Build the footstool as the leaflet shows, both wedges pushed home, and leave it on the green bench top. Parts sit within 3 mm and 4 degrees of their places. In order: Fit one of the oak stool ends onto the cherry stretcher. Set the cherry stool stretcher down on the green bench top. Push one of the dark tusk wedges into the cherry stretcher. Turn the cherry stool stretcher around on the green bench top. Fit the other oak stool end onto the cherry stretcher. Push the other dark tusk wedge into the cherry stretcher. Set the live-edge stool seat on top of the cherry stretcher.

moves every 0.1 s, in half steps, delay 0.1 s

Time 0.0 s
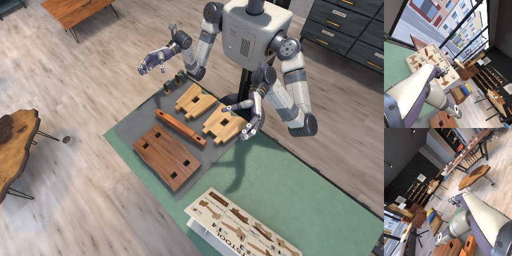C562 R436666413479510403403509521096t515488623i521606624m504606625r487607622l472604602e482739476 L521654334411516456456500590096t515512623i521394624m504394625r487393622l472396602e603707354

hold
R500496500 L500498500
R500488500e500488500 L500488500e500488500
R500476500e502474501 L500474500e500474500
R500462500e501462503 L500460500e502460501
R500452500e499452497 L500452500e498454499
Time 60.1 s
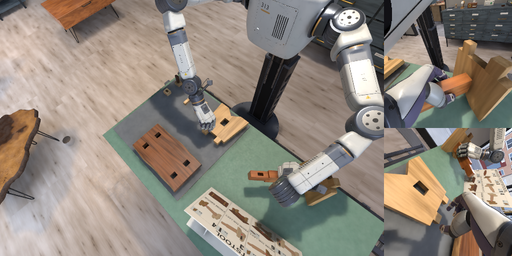C562 R495714363481597482571500429026t514519625i515575626m506543574r490540566l479539559e470603436 L588712298549586488480497402024t515474624i521434626m504435625r487437621l471439609e618642321

L526510466495560484500e476470496
L526512466494558481500e480476498
L525510468494554481500e488486498
L522510471495548484500e494496498
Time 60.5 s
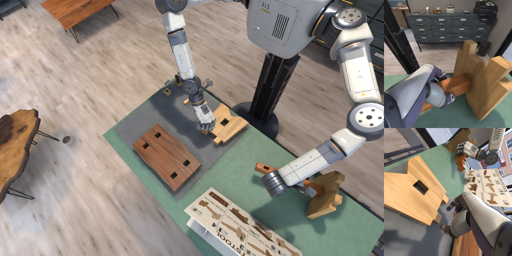C562 R495714363481596481571500429026t514519625i515575626m506543574r490540566l479539559e470604436 L594715290549580466444499417024t515474624i521434626m504435625r487437621l471439609e614637320

L518508478495538488500l501501500e496496499
L514506483497530491500e498496499
L504510493498520493500
L497516503501512498500
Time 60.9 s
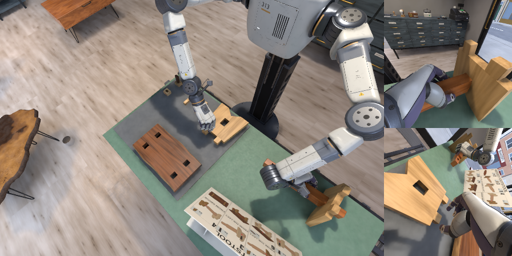C562 R495714363481596481571500429026t514519625i515575626m506543574r490540566l479539559e470604436 L597717285545576453425503434024t515474624i521434626m504435625r487437621l472439609e613636320

L493518508502506501500
L493516508501502503500
L494512506
hold
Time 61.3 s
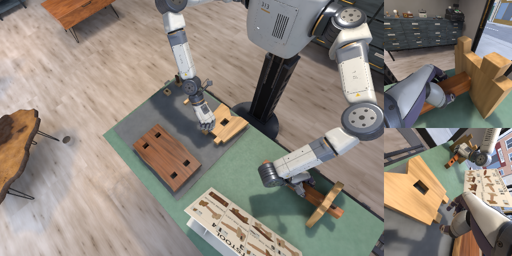C562 R495714363481596481571500429026t514519625i515575626m506543574r490540566l479539559e470604436 L596720286544576452423504436024t516474624i522434626m504435625r487437622l472439609e612638320

hold
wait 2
R500508500 L500502500
R500516500 L501504498t502469489i499519494m500507498
R500530500 L501504498500500500500t500489497i499506498m500502499r500501500l500501500
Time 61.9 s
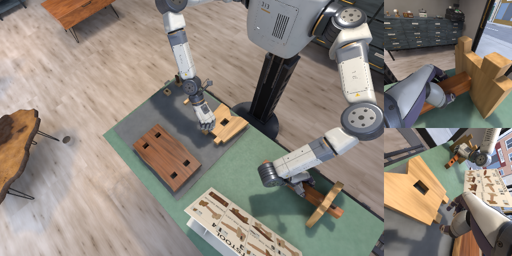C562 R495715363481596481571500429026t514519625i515575626m506543574r490540566l479539559e470604436 L596720286544576452423504436024t516474624i522434626m504435625r488437622l472439609e611638320

R498540499 L500502500t500501500i500499500m500499500r500499500l500499500
R498544499 L497492501t500503500i500497500m500497500r500496500l500496500
R499538497 L494478506t500504500i500495500m500495500r500494500l500494500
R501526498 L487456513t500510499i500488499m500488500r500489500l500487501
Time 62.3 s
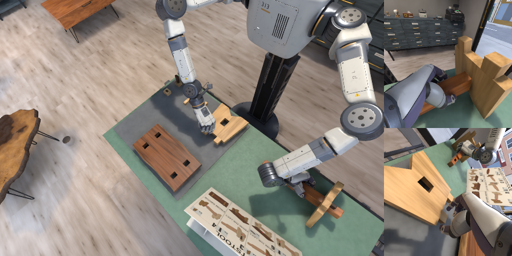C562 R495722363482597482571500429026t514519625i515575626m506543574r490540566l479539559e468611436 L596720286544576452423504437029t516477624i522432626m504434625r488435622l472437609e611638320

R502516501t501508500i500495500 L484440518t500508500i499491499m500491500r500490500l500487500
R499508502 L484436518499496502500t499504500i499495500l500490500
Rt500507500i500494500 L484444516501492503500t499499500
Rt500506500i500494500 L486460512503484503500i500501500
